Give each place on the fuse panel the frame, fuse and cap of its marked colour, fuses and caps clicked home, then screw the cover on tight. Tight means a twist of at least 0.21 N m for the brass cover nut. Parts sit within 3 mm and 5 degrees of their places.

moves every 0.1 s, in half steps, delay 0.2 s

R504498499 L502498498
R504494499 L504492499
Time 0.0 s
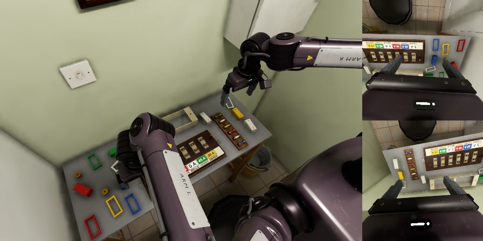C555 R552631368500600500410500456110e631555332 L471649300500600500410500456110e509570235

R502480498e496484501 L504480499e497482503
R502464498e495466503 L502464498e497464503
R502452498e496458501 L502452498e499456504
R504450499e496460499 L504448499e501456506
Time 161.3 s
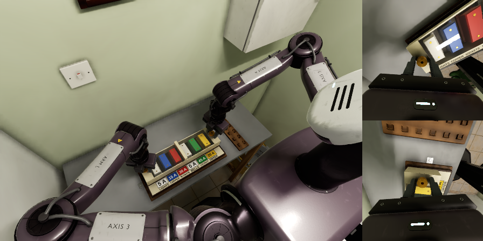C555 R539695368500600500581500441036e601589385 L462695323500600500600500507036e439599259

R502498498500394500500e488476491 L502500498500394502500
R502498500500394500500 L504498501502394500500
R502498500500394500500e484474488 L502498498500394500500e500502502
R502500498500394500500 L502498498500394500500
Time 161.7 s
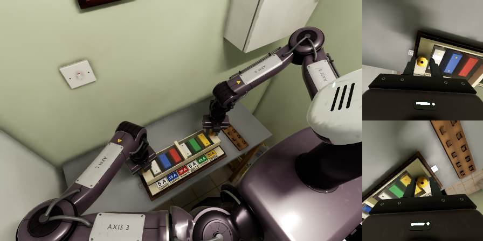C555 R539695368500600500598500519036e599584383 L462695324500600500563500578036e439601258

R502500498500394500500 L502498498500394500500
R504498499500394500500e495494497 L502498498500394500500
R502498498500392500500 L502498500500392500500
R504500499500394500500e500502500 L504498501500394500500e498502508
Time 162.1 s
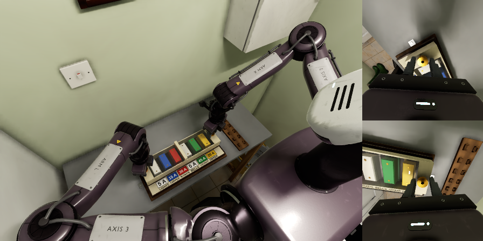C555 R538695368500600500554500584036e596579381 L462695323500600500487500599036e439602258

R502498498500394500500 L504500499500394500500
R502498498500394500500e502504502 L504498499500394500500
R502498500500394500500 L502498498500394500500
R502500500498394500500e500504502 L502498498500392500500
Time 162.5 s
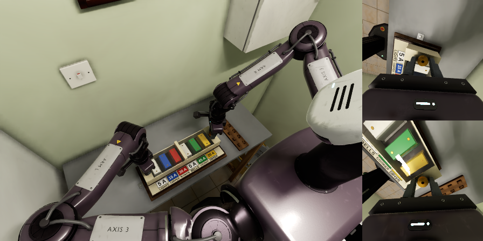C555 R538695368500600501475499597036e596579381 L462695323500600500419500558036e439604257

R502500498500394500500 L502498498500394500500e501494506
R502500498500392500500e502506502 L502498500500394500500e497486512
R504498499500392500500 L502498498500394500500
R504500501500394500500 L502498498500394500500
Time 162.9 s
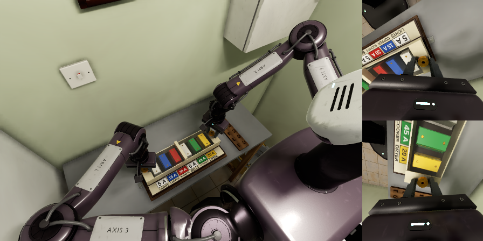C555 R538695368500600501412500548036e596579381 L462695324500600500402500480036e439603258

R502498498500402500482 L502498498500400500481
R500498498500440500500 L502500498500438500500
R502500498500478500500 L502500498500478500500
hold
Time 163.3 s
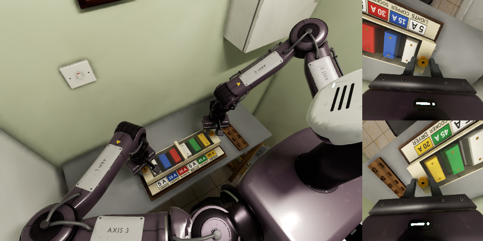C555 R538695368500600500401500483036e594576379 L462695323500600500436500424035e439605257

R504500501 L504498501
hold
hold
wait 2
R504500501500546500500 L504498501500546500500e499490504
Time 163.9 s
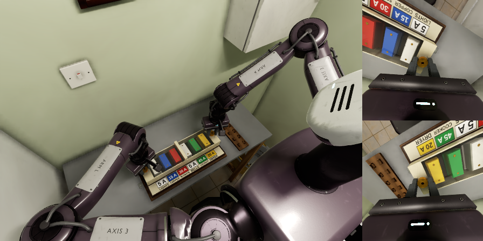C555 R538695368500600500402500481027e594576379 L462695323500600500437500422026e439605257

R504500501500592500500 L504498501500592500500
R504500501500606502500 L504498501500606500500
R504500501500606502500 L504498501500606500500e501492506
R504500501500606500500 L506498501500606500500
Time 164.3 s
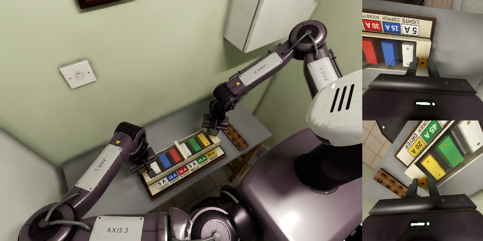C555 R538695368500600500407500536027e597580382 L462695323500600500406500467026e439603258

R504500501500606500500 L506498501500608500500
R504500499500606500500 L506498501500608500500
R504500499500606500500 L506498501500608500500e501490506
R504500499500608500500e507524508 L506498501500608500500
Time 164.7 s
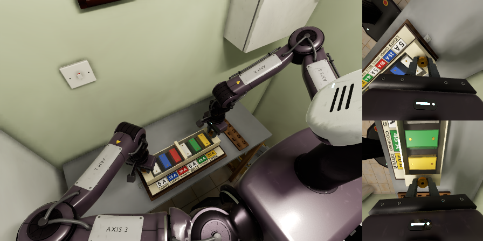C555 R538695368500600500462500592027e600586384 L461695323500600500411500546026e439602258

R504500499500608500500 L508498502500606500500
R504500499500606500500 L508498502500606500500
R504500499500606500500e503522505 L508498500500608498500
R504500499500606500500 L508498500500608498500e501492504
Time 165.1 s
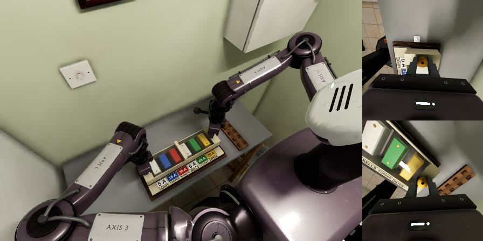C555 R538695368500600500541500591027e602592386 L461695323499600500472500596026e439600259

R505500497500606500500 L508498500500608500500e501488506
R505500497500606500500 L508498500500608500500e501490506
R505500497500606500500 L508498500500608500500e501490506
R505500497500606500500e498508502 L508498500500606500500e502490509
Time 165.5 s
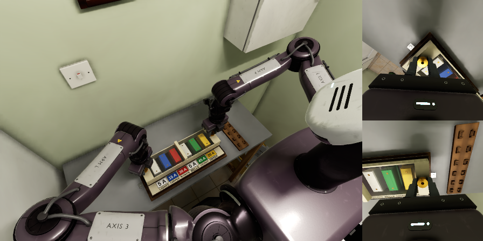C555 R538695368500600500595500532027e604596387 L461695324499600500552500586026e439598259

R505500497500608500500e494498499 L509498498498606500500e500492508
R503500497500608500500 L507498497498608500500e502492511
R503498497500606500500e492496498 L507498497498608500500
R503498497500606500500 L507498497500608500500
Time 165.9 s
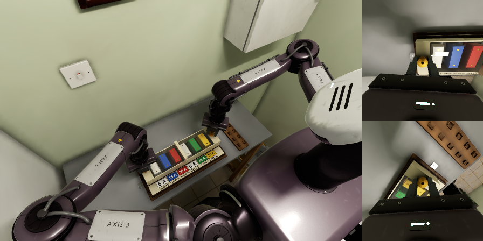C555 R538695368500600500588500452027e604598387 L461695324500600500598500521026e439596260

R502498498500606500500e500508502 L507498497500608500500
R502498498500606502500e498496500 L507498497500606500500
R502498498500606502500 L505498497500606500500
R502498498500606500500e498506500 L504498499500608500500e499506504
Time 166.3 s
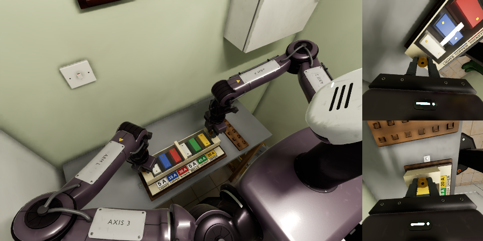C555 R539695368500600500526500403027e604597387 L462695324500600500582501443026e440594260

R502498498500606500500e494494499 L504498499500606500500
R502498498500606500500 L504498499500606500500
R502498498500600500510e502512502 L504496499500600500510
R502498500500562500509 L504496499500562500500
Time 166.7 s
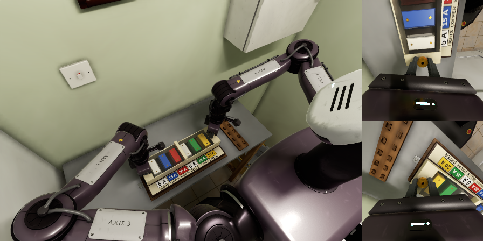C555 R539695368500600500447500415027e604598387 L462695323500600500514500401026e440594260

R502496500502514500500 L504494499500514500500
R502496500502458500500 L504494499500456500500
R502496500500414500500 L504494499500412500500
R505498497500396500500e493478496 L504494499500396500500
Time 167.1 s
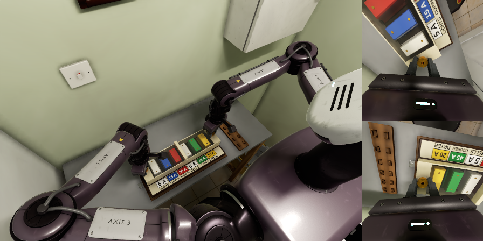C555 R538695368500600501437501423036e604598387 L462695323500600500501500400026e440594260

R505500497500394500500 L504494499500392500500
R504498499500394500500e489476495 L504496499500392500500e501504504
R502498500500394500500 L502500498500394500500
R502500498500392500500 L500498500500394500500
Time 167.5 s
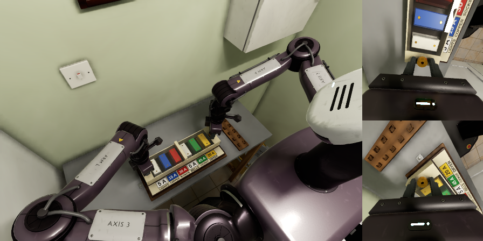C555 R539695368500600500512500401036e603593386 L462695323500600500573500432036e439596260

R502500498500394500500e489478494 L500498498500394500500
R502500498500394500500 L502500498500394500500
R502498498500394500500e486474491 L502498498500394500500e499504504
R504498501500394500500 L502498498500392500500
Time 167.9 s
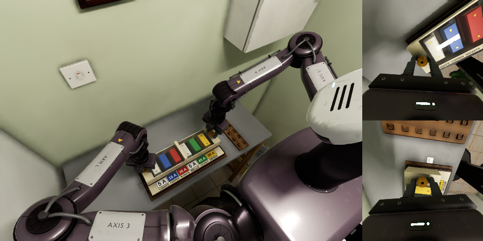C555 R538695368500600500581500441036e601588385 L462695324500600500600500507036e439598259

R504498501500394500500 L504498499500394500500
R502498498500394500500e484476488 L504498499500394500500
R502498498500394500500 L502498498500394502500
R502500498500394500500 L502498498500394502500e500502508
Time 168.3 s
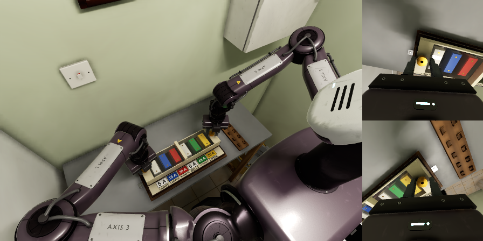C555 R538695368500600500598500518036e598583383 L462695323500600500563500578036e439600258

R504500499500392500500e493492496 L502500498500392500500
R502498498500392500500 L502498500500394500500
R504498499500394500500e502504502 L502498498500394500500
R502498500500394502500 L502498498500394500500
